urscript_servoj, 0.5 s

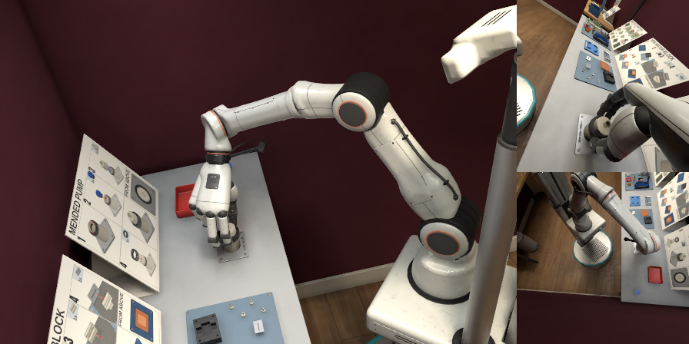R joints -5 29 86 9 93 -145, 591 166 62, 1 0 -100, -33 94 0, 50, tips 22 30 176, 34 101 178, 9 102 178, -14 60 80, -31 59 72. Torso joints 423. Base. Camera -155 887 1069, 50 -60 -62, -82 -55 -14
servoj([-0.0787, 0.5035, 1.5079, 0.1521, 1.6233, -2.5261])
rq_move(162)
set_thumb([0.022, 0.030, 0.176])
set_index([0.034, 0.101, 0.178])
set_middle([0.009, 0.102, 0.178])
set_ring([-0.014, 0.060, 0.080])
set_little([-0.031, 0.059, 0.072])
set_torso([0.423])
set_base([0.000, 0.000, 0.0000])

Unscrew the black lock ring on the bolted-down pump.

servoj([-0.0737, 0.4900, 1.5277, 0.1797, 1.5865, -2.4722])
rq_move(151)
set_thumb([0.022, 0.027, 0.177])
set_index([0.034, 0.105, 0.178])
set_middle([0.009, 0.105, 0.178])
set_ring([-0.014, 0.060, 0.079])
set_little([-0.030, 0.059, 0.072])
set_base([0.000, 0.000, 0.0001])
